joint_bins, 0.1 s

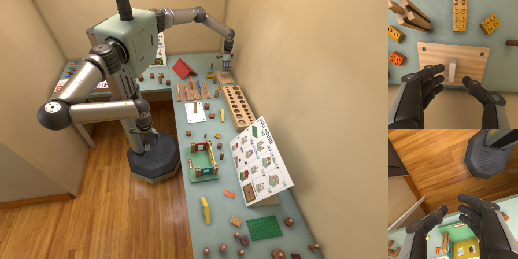R joints 94 85 -112 136 -76 -13 34, 310 -370 190, 0 0 -100, -26 97 0, 20, tips 0 -20 145, 23 18 146, 0 18 147, -23 18 146. L joints 82 65 -121 52 -56 20 24, 462 673 95, 1 -1 -100, -50 86 -1, 36, tips 0 28 145, 23 -26 147, 0 -26 147, -23 -26 147. Torso joints 844. Base. Camera 712 -816 1035, -21 59 -78, 93 36 2

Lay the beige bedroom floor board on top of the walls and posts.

128 130 128 130 128 127 128 42 128 128 128 128 128 128 128 128 128 128 128 128 125 126 128 125 129 129 129 71 128 128 128 128 128 128 128 128 128 128 128 128 128 128 128 128
